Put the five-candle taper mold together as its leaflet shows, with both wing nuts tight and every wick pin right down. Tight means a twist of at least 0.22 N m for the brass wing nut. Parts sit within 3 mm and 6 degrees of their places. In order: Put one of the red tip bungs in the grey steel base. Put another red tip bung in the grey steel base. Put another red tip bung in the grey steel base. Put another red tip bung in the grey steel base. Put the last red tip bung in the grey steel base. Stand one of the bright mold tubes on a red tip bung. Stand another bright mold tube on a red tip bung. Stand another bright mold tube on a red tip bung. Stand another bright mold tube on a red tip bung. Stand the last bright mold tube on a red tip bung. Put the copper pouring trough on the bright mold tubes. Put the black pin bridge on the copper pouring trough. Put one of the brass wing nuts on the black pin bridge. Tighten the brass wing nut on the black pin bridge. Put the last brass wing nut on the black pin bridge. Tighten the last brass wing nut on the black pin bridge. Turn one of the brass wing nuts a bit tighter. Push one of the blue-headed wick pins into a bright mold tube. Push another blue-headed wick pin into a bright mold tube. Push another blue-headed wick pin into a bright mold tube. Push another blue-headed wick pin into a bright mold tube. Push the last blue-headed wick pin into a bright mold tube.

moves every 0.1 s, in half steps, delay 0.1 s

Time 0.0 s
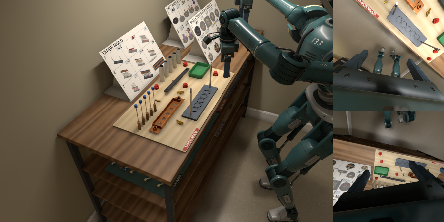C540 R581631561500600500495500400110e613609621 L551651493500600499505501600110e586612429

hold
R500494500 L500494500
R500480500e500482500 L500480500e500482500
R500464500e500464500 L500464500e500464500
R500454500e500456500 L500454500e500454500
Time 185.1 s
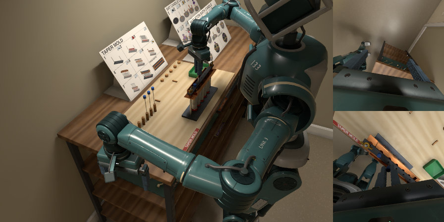C540 R526671512500600500454500589012e568619575 L463661361501600500405501530110e529618329

R500530500500484500500
R500516500500470500500
R500510500500464500500
R500508500500464500500e500500500
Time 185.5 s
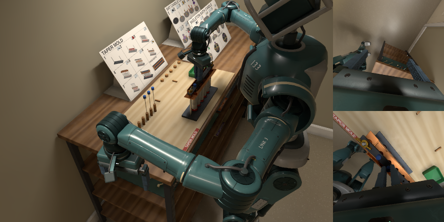C540 R526675512500600500441500581012e568621576 L463661361501600500405501530110e529618329

R500504500500464500500e500498500
R500504500500464500500
R500506500500464500500
R500506500500466500500
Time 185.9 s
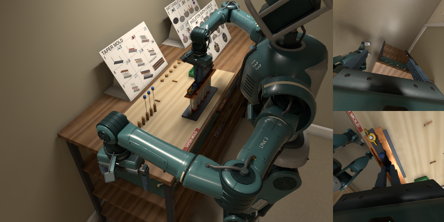C540 R526676512500600500421500562012e568621576 L463661361501600500405501530110e529618329

R500504500500478500500
hold
hold
R498506500
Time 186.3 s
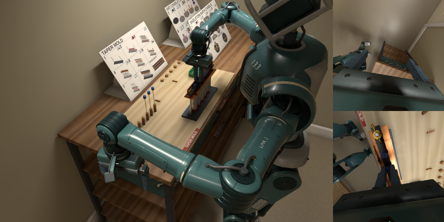C540 R526677512500600500414500551012e568622576 L463661361501600500405501530110e529618329

R498512500500500500515
R500510500500500500512
R500504500
hold
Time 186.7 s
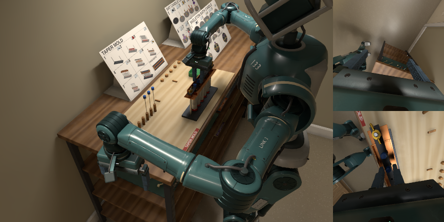C540 R526679512500600500414500551024e568622576 L463661361501600500405501530110e529618329

R500496500
R500476500
R496454499
R476444492e479468487
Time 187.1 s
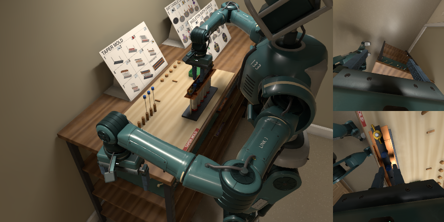C540 R526675512500600500414500551024e568622576 L463661361501600500405501530110e529618329

R450450482500502500504
R427474476
R414500471
R409512467
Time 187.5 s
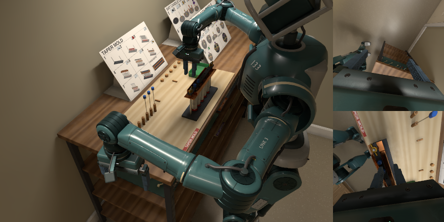C540 R511667507500600500414500552028e556616569 L463661361501600499405501530110e529618329

R407512468
R407512468500502502500
R407514468
R407514470
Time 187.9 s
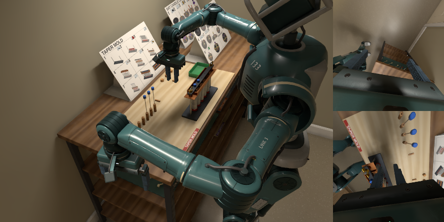C540 R494669501500600500415500553028e545617560 L463661361501600499405501530110e529618329

R405512470500502502500
R407512468
R411512469
R424512475
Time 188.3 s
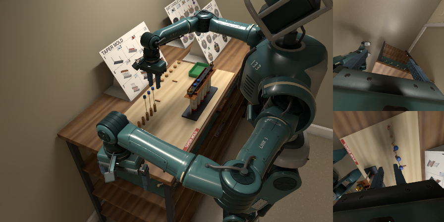C540 R471672493500600500415500553028e530619541 L463661361501600499405501530110e529618329

R442510482
R468506491
R489502498
hold
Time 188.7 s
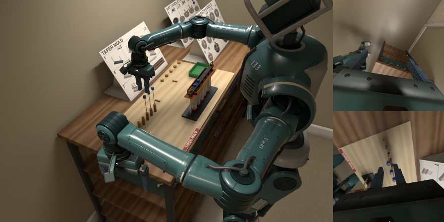C540 R464673491500600500415499553028e526620533 L463661361501600499405501530110e529618329

R500500500500502500500
hold
hold
R500522500
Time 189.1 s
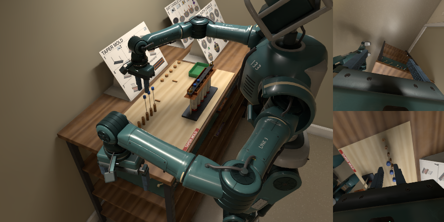C540 R464673491500600500416499554028e526620533 L463661361501600500405501530110e529618329

R500542500
R500546500
R500534500
R500518500
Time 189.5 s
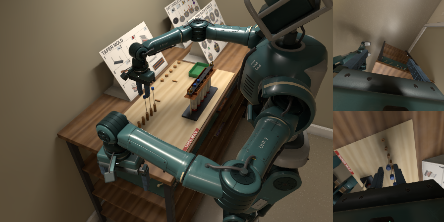C540 R464681491500600500416500554028e526623533 L463661361501600500405501530110e529618329

hold
R500500500
R500500500500500500472
hold
hold
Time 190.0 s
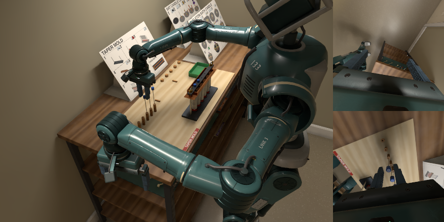C540 R464682491500600500416499554020e526625533 L463661361501600500405501530110e529618329

hold
hold
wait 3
R500492500
R498480500
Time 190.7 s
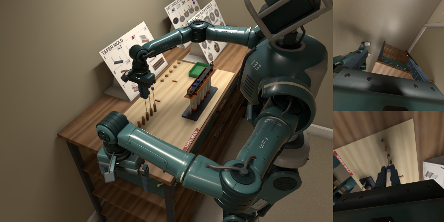C540 R464682491500600501416499554012e526624533 L463661361501600500405501530110e529618329

R498456500
R500432500
R509414505
R520406509
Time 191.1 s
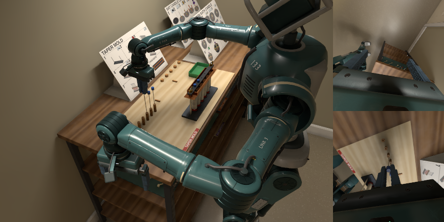C540 R463673491499600501416499554012e526620533 L463661361501600500405501530110e529618329

R544416521
R570434530e540464566
R584448538e550468574
R588456539
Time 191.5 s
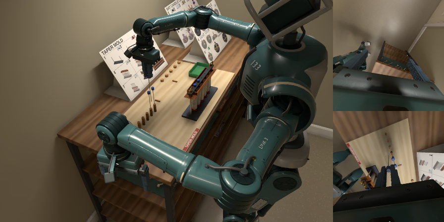C540 R475654496499600501416499554012e534609545 L463661361501600500405501530110e529618329

R591462541
R593466540
R593468542
R595472542
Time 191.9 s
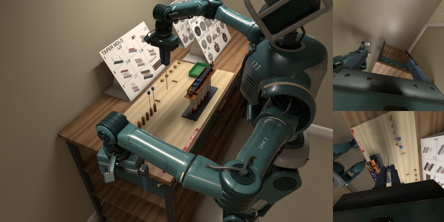C540 R492647503499600500416499554012e544607557 L463661361501600500405501530110e529618329

R595476542
R595480544
R597486544
R595490542
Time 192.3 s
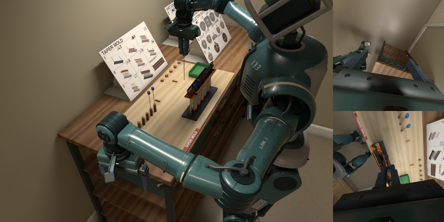C540 R515641514499600500416499554012e563608571 L463661361501600500405501530110e529618329

R582494536
R562496528e559504524
R533500514
R511500504
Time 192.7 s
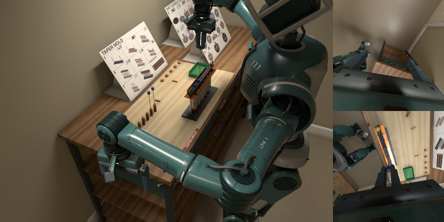C540 R529639521499600500416499554012e575609576 L463661361501600500405501530110e529618329

hold
hold
R500510500
R500522498500500502500
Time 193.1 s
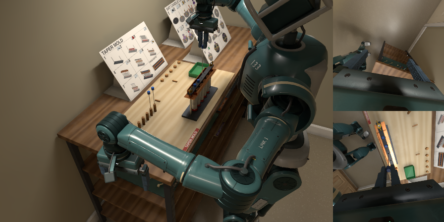C540 R531639521500600500416500554012e576609577 L463661361501600500405501530110e529618329

R498526498
R498522500
R500518500498500500500
R500514500
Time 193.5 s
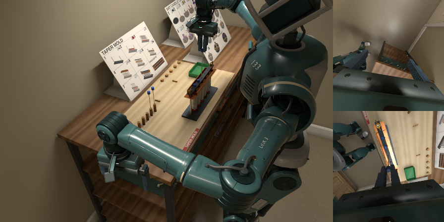C540 R531644521499600501416499554012e576611577 L463661361501600500405501530110e529618329

R500508500
hold
hold
hold
R500520500
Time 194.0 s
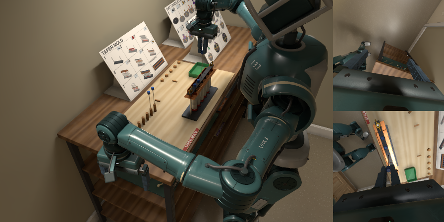C540 R531646521499600500416499554012e577612578 L463661361501600500405501530110e529618329

R500542500
R500562500
R500576500
R500582500
